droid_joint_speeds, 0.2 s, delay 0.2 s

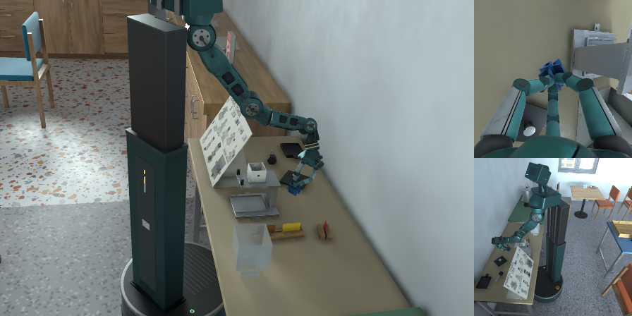R joints 39 32 46 -34 -66 -153, 346 -344 84, -50 3 -87, -37 89 25, 0, tips 0 -5 151, 9 5 152, -6 3 151. Torso joints 771. Base. Camera -1016 -1158 1114, 65 56 -51, 68 -73 8

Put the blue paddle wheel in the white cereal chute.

[0.00, -0.04, 0.11, 0.02, -0.06, -0.04, 0.67, 0.000, 0.000, 0.000, 0.000, 0.000, 0.000, 0.000, 0.000, 0.000, -0.005, 0.000, 0.000, 0.00]
